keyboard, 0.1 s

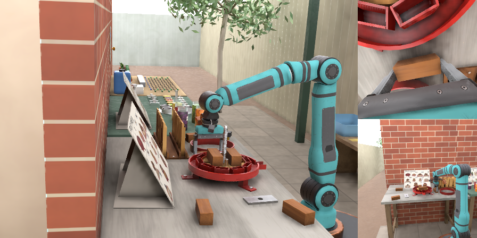R 145 560 1743, 0 100 0, -97 0 -24, 104. Camera 594, 1 23 97, 100 -4 0

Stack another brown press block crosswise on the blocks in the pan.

> x10
